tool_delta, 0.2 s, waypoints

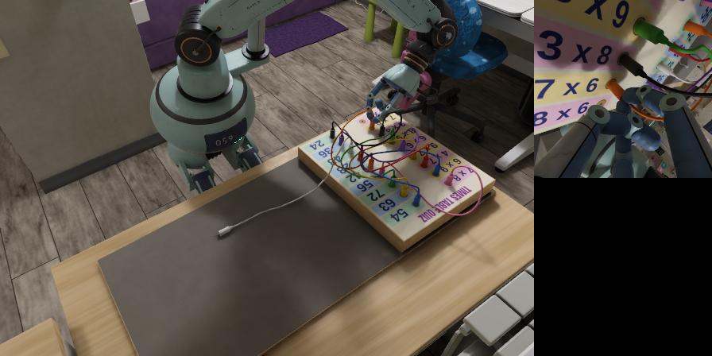R 239 700 871, -58 71 -40, -63 -70 -33, 15, tips 0 28 102, 8 4 144, -8 5 144. Base. Camera 780, -5 72 69, 100 7 0

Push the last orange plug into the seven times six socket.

R501506499500500500508t500500500i477494485m523492485
